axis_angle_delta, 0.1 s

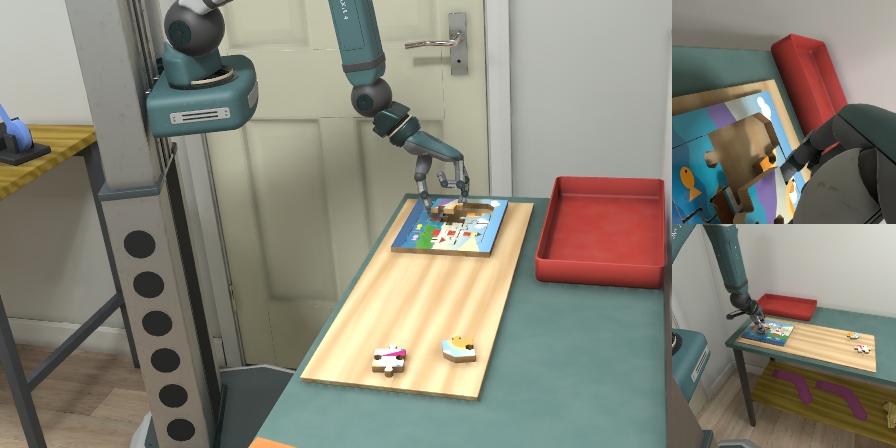R 497 -206 53, 2 -32 -95, 100 -5 3, 29, tips 15 16 124, 15 76 125, 7 43 69. Camera 304 -1659 699, -1 91 -42, 99 -4 -10

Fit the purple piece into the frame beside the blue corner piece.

position: 2.6 3.3 -0.9; rotation: 0.12 0.21 0.97 4.6; gripper: 1.4; thumb: 0.0 0.4 0.0; index: 0.0 -0.4 0.0; middle: 0.0 0.0 0.0
